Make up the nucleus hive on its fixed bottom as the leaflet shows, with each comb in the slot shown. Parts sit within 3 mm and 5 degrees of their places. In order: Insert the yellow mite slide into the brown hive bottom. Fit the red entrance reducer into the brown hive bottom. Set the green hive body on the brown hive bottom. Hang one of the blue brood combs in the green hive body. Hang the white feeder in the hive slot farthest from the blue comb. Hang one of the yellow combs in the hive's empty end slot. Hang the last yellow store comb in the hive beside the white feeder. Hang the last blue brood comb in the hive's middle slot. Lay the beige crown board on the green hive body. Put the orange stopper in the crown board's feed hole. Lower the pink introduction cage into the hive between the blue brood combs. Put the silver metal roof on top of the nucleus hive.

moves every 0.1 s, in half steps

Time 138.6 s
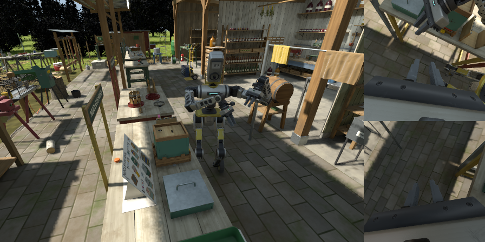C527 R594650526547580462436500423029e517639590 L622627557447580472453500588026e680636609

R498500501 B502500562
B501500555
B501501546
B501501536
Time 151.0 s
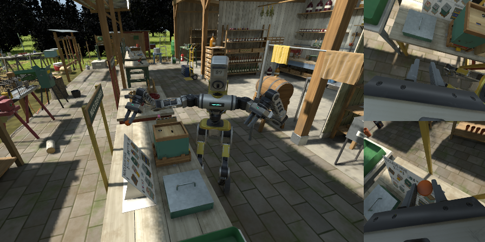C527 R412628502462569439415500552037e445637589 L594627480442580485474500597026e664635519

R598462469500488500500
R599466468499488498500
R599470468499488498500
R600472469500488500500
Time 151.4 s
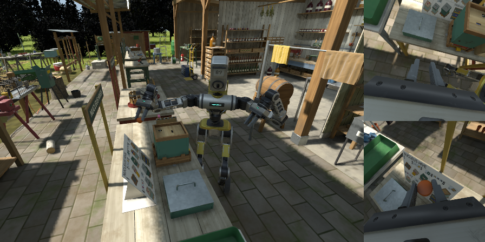C527 R434621495468569435410501545037e447635580 L594627480442580485474500597026e664635519

R602474468500488500500
R602478468500488500500
R602480468500488500500
R604484467500488500500
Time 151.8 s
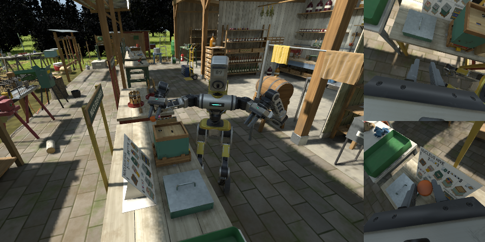C527 R456616488474569433407500536037e453632568 L594627480442580484474500596026e664635519

R605486466500486500500
R605490466500486500500e531478459
R604494467499486498500e534474459
R603496466499486498500
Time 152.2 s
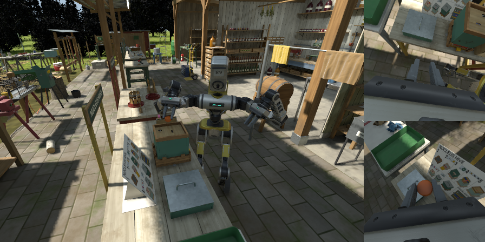C527 R479613480481569430404500527037e460628558 L594627480442580485474500597026e664636519

R603500466500486500500
R604504465500486500500
R604508465500486500500
R602514464500486500500
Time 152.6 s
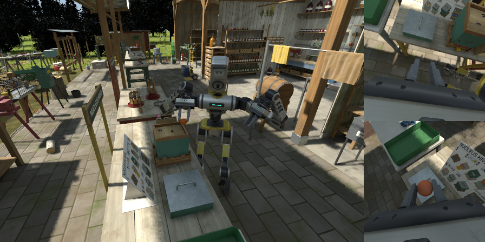C527 R502614473488569429401500517037e471626548 L594627480442580484474500596026e664636519

R602518464500486500500
R601522462500486500500
R598528462497486499500
R596536463497486499500
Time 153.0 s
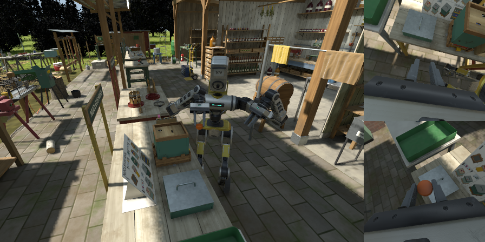C527 R524619464495569428400500506037e483626540 L594627480442580484474500596026e664636519

R592544463500484500500
R588550460500484500500
R581558460499484498500
R572566461500486500500
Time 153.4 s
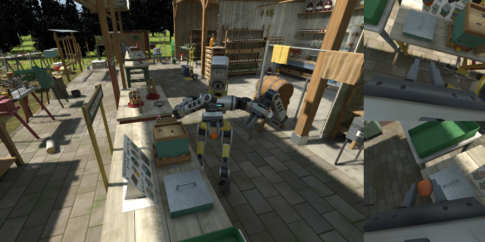C527 R544630456504569428400500495037e495629535 L594627480442580484474500596026e664636519

R560568463500486500500
R544556472500490500500
R527540482500492500500
R511520491
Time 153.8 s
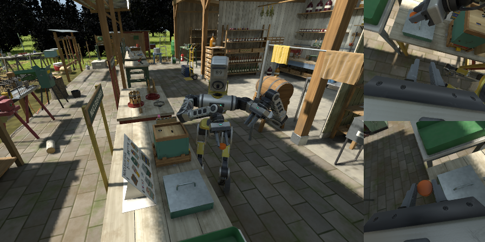C527 R554642449510570429401500487037e501635533 L594627480442580484474500597026e664636519

R503506498
hold
hold
hold
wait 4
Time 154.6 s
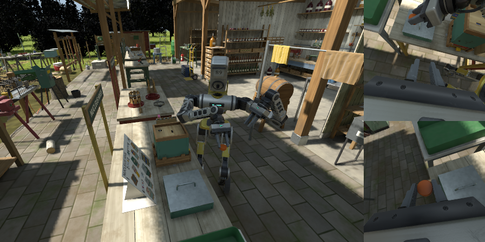C527 R554643449510570429401500486037e501635533 L594627480442580485474500597026e664636519

B499500498
B499500490
B500500479
R497500502 L497500499 B500500467
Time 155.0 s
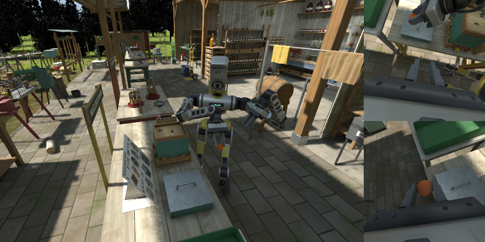C527 R548643450507570428400500490037e499635536 L589627479441580487478500598026e662636517

B500500457
R498500501 B499500448
L498500501 B499500440
R498500501 B499500434
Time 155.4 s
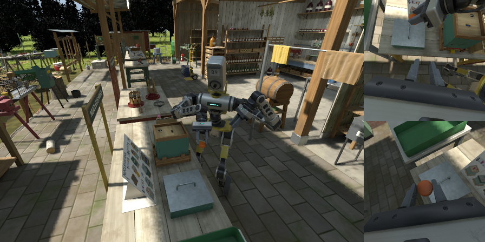C527 R522643457495570428400500507037e489635549 L567627479440580497495500600026e647636505

B499500429
R498500501500502500500 B499500425
L498500501 B499500422
B499500422
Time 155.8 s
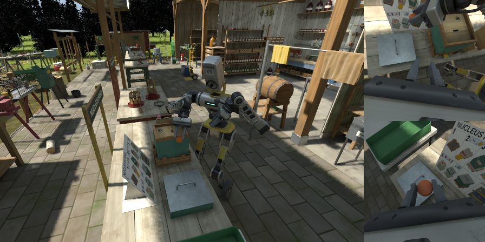C527 R488643474478570432405500531037e478635570 L537627485441580511518499598026e621636491

B499500423
B499500426
B499500431
B500500437
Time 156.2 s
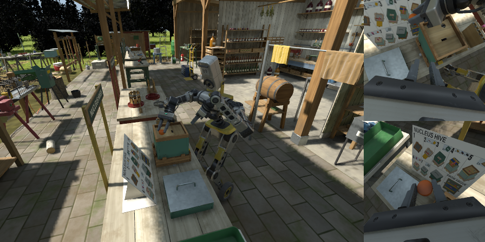C527 R461643497464569438414500551037e472635593 L511627496445580524539500592026e594636484

L502498499 B500500445
B499500453
R502500499 L502500499 B499500463
B500500473
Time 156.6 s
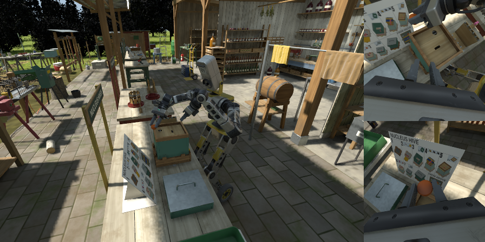C527 R448643513456569443421500562037e471635608 L497627506448580531551500586026e576636483

R501500497 L501500497 B500500484
R502500496 L502500496 B498500493
B487500489
L503500501 B472501476
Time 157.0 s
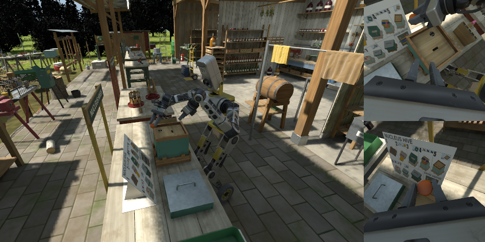C527 R447644519453570446424500565037e473635613 L496627510450580533554499584026e573636483

R500496504498498501500 L501498506 B459502464
B455502461
R501500502 B461501466
B475500478
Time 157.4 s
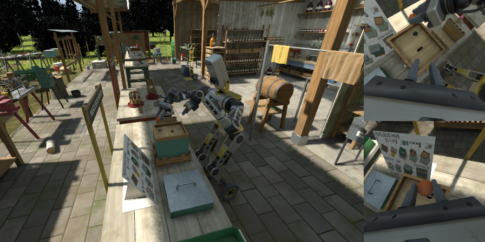C527 R455643542448569450431500572037e490635633 L503627528453580538563500578026e575636493

R496504498
R497504495 L498502497
hold
hold
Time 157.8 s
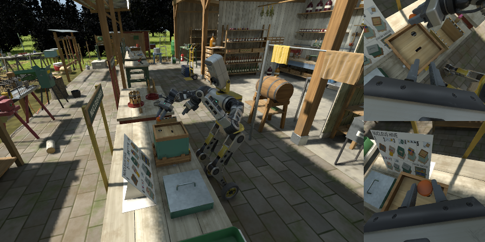C527 R454643543448569450431500572037e492635635 L502627528454580538563500577026e575636494

R501498502
hold
hold
hold
R499520498
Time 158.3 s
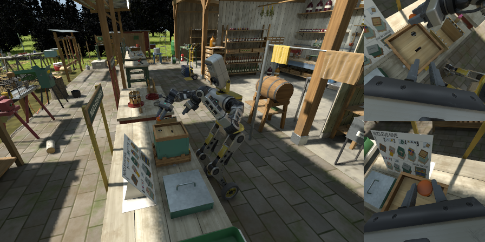C527 R454643543448569450431500572037e492635635 L502627528454580538563500577026e575636494

R498544497
R498562497
R501566497
R502556499
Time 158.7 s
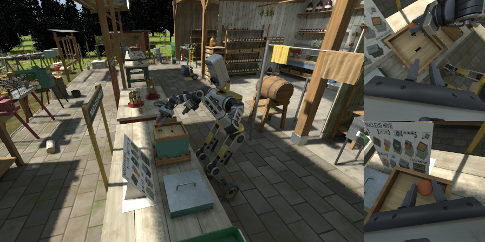C527 R454657542448569450431500572037e492642636 L502627528454580538563500577026e575636494

R502538499
R500520500
hold
hold
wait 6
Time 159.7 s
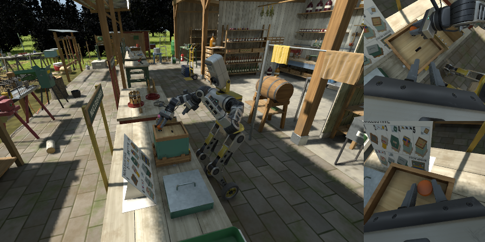C527 R454660542448569450431500572037e492645637 L502627528454580538563500577026e575636494

R499500498
hold
hold
hold
R499506498
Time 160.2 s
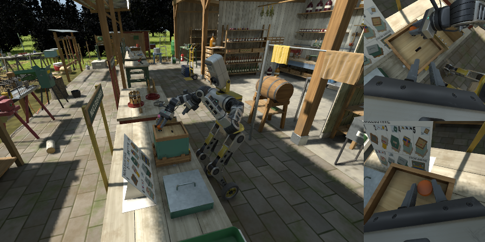C527 R454660542448569450431500572037e492645637 L502627528454580538563500577026e575636494

R499514498
R500520500
R500522500499500498500
R500522500
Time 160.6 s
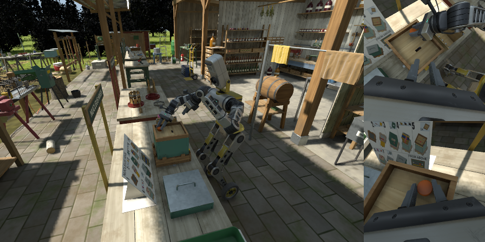C527 R454665541448569450431501572037e492647637 L502627528454580538563500577026e575636494

R500522500
R500524500
R500528500
R500526500
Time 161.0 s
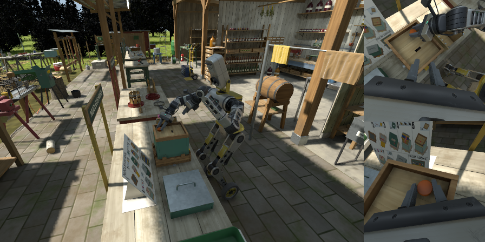C527 R454666541447568449431501572037e492648638 L503626529453580538563500577026e575636494

hold
hold
R500532500
R500538500
hold
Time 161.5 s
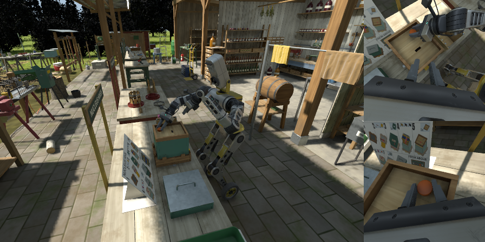C527 R454666541446567448431500572037e492649638 L503626529453580538563500577026e575636494

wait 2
R500528500
R500518500
R500510500
R500504500504500495510
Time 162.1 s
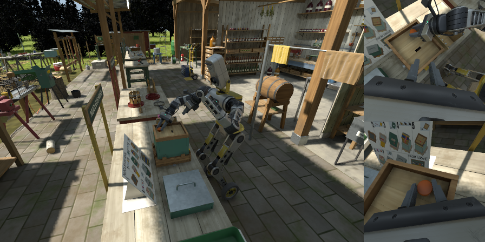C527 R454666541447568449431500572037e492648638 L503627528454580538563500577026e575636494

R500504500502500496507
hold
R500498500
R500494500
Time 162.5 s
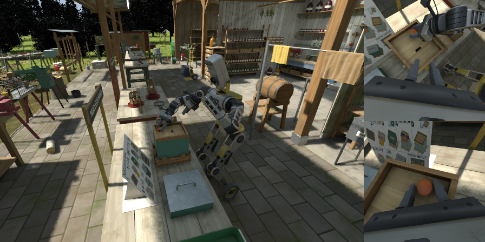C527 R454666541448569450431501572044e492648638 L503627528454580538563500577026e575636494

R504476502
R508454509498500501504
R505442520497498502500
R499446533498494501500
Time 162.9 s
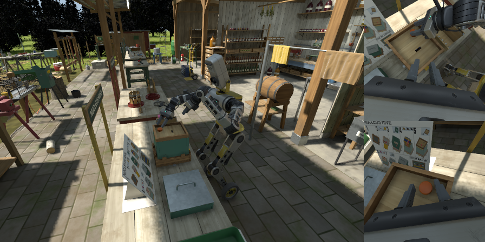C527 R455658544448568449431501572048e491644639 L503627528454580538563500577026e575636494

R491460544502490499500
R485474553503486501500
R477484571504482500500
R471490589503480498500
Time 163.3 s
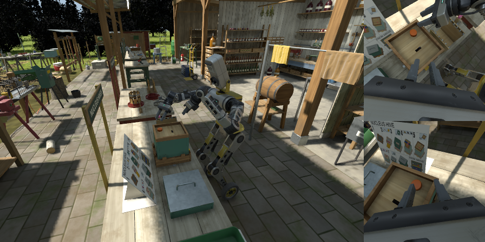C527 R452651556453569445424500564048e488643651 L503627528454580538563500577026e575636494

R468498597503478498500
R470504596504478500500
R470510596506478499500
R471514598505480497500
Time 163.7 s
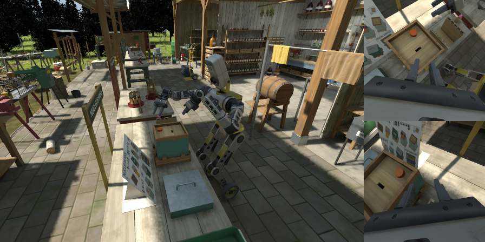C527 R445651577463571440414498551048e487645670 L502627528454580538563500577026e575636494

R474518598505480497500
R476522597504478500500
R476526597504478500500
R476528597504480500500
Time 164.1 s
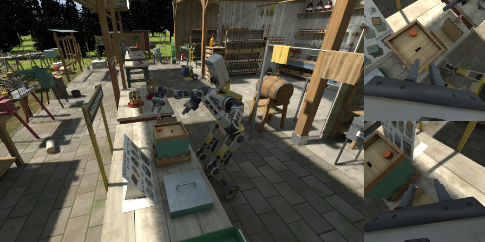C527 R440656599474574438407498537048e491647687 L502627528454580538563500577026e575636494

R477530596505480497500
R480534597505480497500
R482536596504480500500
R483538598504480500500
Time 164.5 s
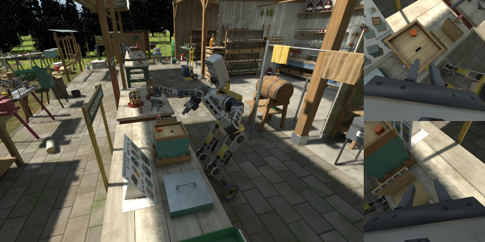C527 R436663620484576437403498522048e496648698 L502627528454580538563500577026e575636494

R485540597504480500500
R488542595506478499500
R490544594506478499500
R493546595504480500500
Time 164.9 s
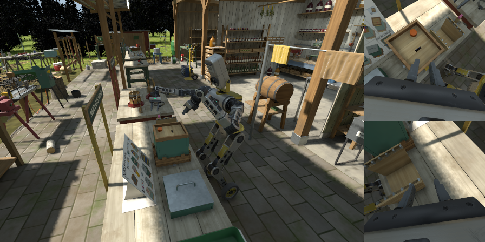C527 R433672641495578438400498506048e499649703 L502627528454580538563500577026e575636494

R497550594504480500500
R500550592504480500500
R502554591506480499500
R506556589506480499500
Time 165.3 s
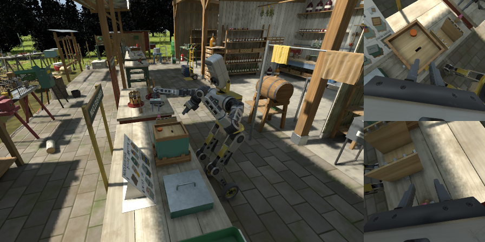C527 R433683662504580440400499491048e501649706 L502627528454580538563500577026e575636494

R513556585504480500500
R516552579504482500500
R513542562504486500500
R509530539502490499500
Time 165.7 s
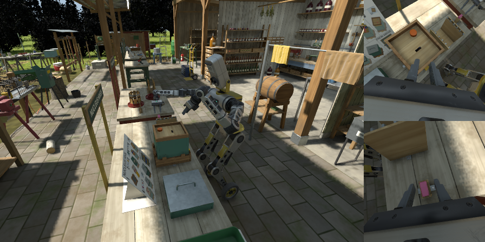C527 R436694679512582444402500479048e501650706 L502627528454580538563500577026e575636494

R506516518502496499500
R501504506
hold
hold
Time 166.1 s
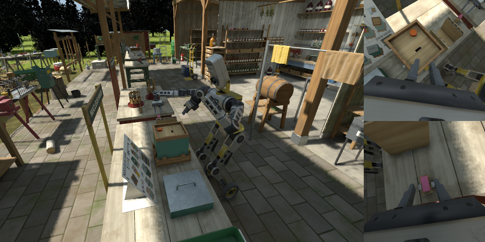C527 R436696681514582444403501477048e501650705 L502627528454580538563500577026e575636494

hold
R501518495
R502534492
R502538492
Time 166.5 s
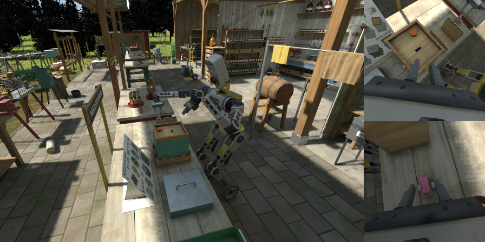C527 R437701680514582444403501477048e501652705 L502627528454580538563500577026e575636494

R502532492
R501520495
hold
R500500500
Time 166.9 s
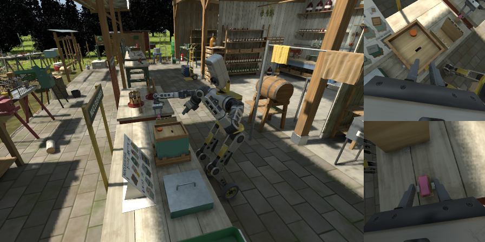C527 R437704679514582444403500477048e501653704 L502627528454580538563500577026e575636494

R500500500500498500469
R500500500
hold
hold
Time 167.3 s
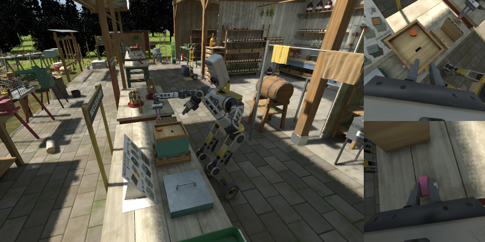C527 R437704679514582444403501476021e501653704 L502627528454580538563500577026e575636494

R500496500
R500480500
R500462500
R500440500
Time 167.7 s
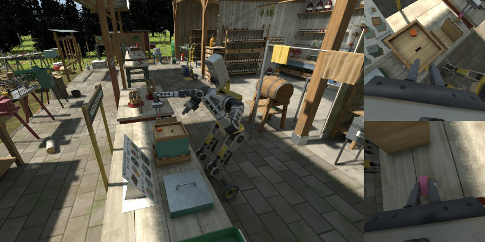C527 R437699679514582445403500476021e501652705 L502627528454580538563500577026e575636494

R500428500
R501434502
R500450500
R500474500
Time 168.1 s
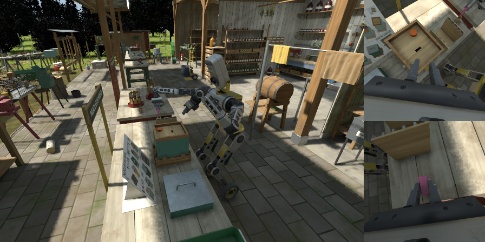C527 R437686679514582444403500476021e501647707 L502627528454580538563500577026e575636494

R500492500
R500500500
hold
R501498497
R504482479
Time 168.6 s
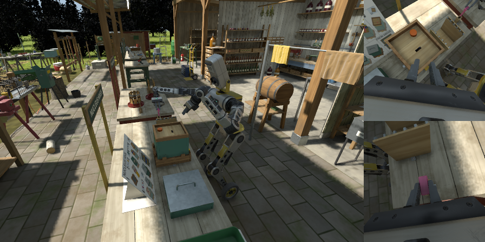C527 R437685679514582444403501476021e501647707 L502627528454580538563500577026e575636494

R508464458
R514448436
R518438423
R520436415
